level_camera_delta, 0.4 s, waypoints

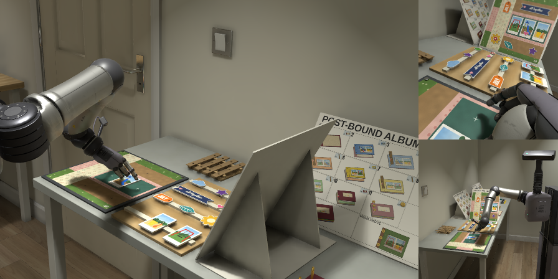R -220 656 1440, 40 82 41, 71 0 -70, 43, tips 12 2 105, 13 77 105, 5 37 63, -9 34 55. Base. Camera 1509, 1 35 94, 100 -3 0

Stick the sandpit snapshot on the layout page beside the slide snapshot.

R567480335498498501499t500501500i500500500m500500499r500501500 B500500500
